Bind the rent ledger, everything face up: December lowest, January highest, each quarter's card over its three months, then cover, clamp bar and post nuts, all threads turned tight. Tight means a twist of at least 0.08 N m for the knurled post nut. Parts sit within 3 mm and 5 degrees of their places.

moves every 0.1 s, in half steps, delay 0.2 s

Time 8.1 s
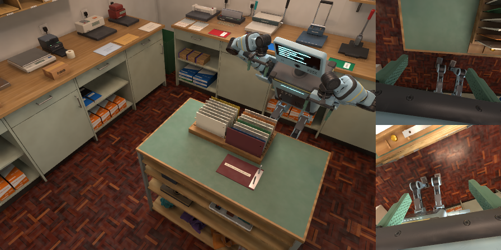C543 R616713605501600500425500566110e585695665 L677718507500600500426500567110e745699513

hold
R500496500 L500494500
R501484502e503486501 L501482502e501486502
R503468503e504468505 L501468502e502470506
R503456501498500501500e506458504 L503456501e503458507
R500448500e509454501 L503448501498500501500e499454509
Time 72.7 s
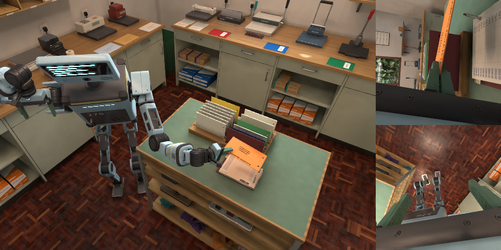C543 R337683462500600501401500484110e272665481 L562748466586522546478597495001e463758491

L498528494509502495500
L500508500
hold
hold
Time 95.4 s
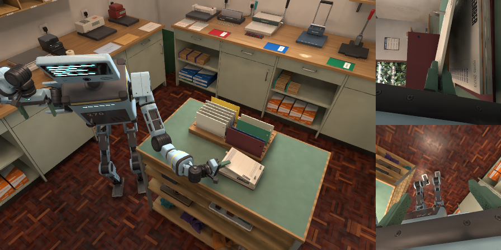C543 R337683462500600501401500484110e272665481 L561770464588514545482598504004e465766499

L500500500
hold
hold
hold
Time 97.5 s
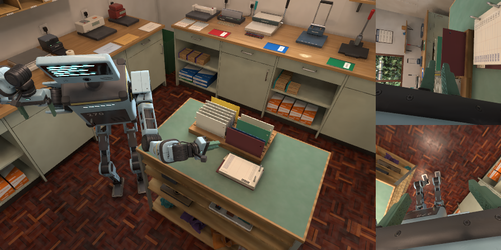C543 R337683462500600501401500484110e272665481 L542723460585527546475596489013e453751484

L498442591483486506500
L497446593483484506500
L498448595482484505500e513464489
L498450595481484505500
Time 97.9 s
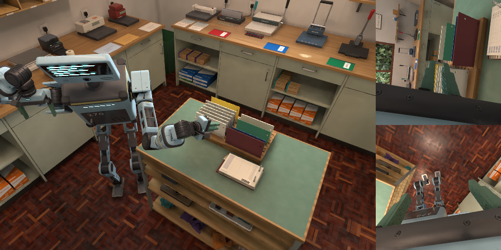C543 R337683462500600501401500484110e272665481 L542709479578537550472593474013e455746482

L498454595481488507500
L499458599479490508500
L499464599478492509500
L497468600476494511500
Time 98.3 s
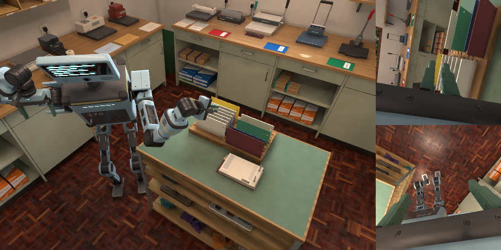C543 R337683462500600501401500484110e272665481 L541699500571548551471586458013e459737480

L497474600475498512500
L498482601472502511500
L500488601470504511500
L500494601468506512500
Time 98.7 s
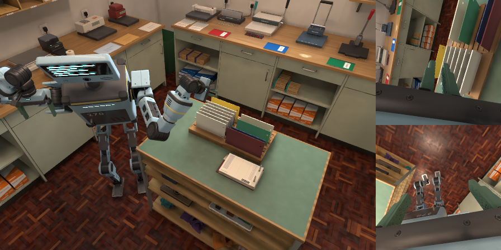C543 R337683462500600501401500484110e272665481 L541693522565563542466574442013e465723479

L499498599466508513500
L498500597466510511500
L498500595466510511500e539380552
L499502592468510512500e531374563
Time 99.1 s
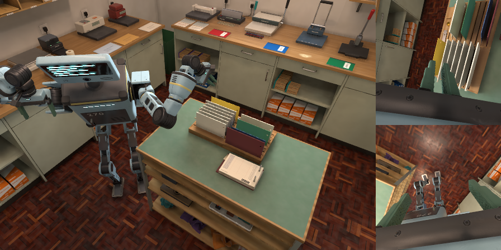C543 R337683462500600501401500484110e272665481 L541691544560577521456554428013e475703483

L498520584468508512500e536398572
L497544570468506512500
L499576541475504512500
L499598515480500510500
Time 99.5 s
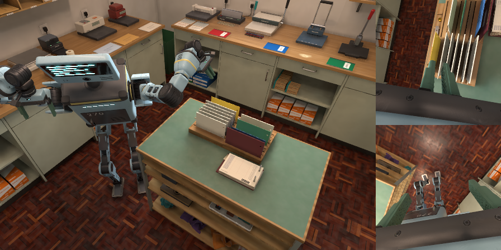C543 R337683462500600501401500484110e272665481 L540694563554584496447530421013e483678496

L498606501482498509500
L497608499484498508500
L497608499484498508500
L497602499486498509500
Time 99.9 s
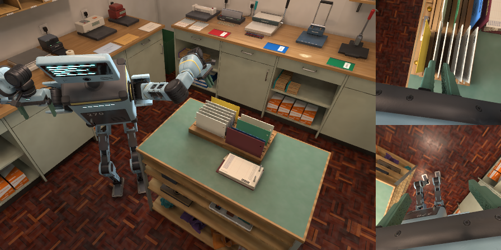C543 R337683462500600501401500484110e272665481 L540715566547586482445513418013e490677503

L499582498488498507500
L499558498491498505500
L497530499
hold
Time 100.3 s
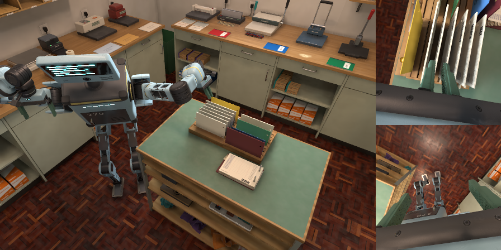C543 R337683462500600501401500484110e272665481 L540736566543586474446501416013e495681506

hold
hold
L503526503
L506554504497502499500
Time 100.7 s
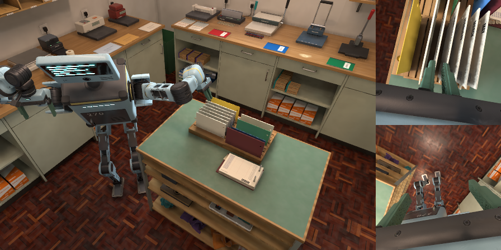C543 R337683462500600501401500484110e272665481 L539738566542587473446501416013e496682507

L505574502
L500580500500500500500
L498568501
L498548501
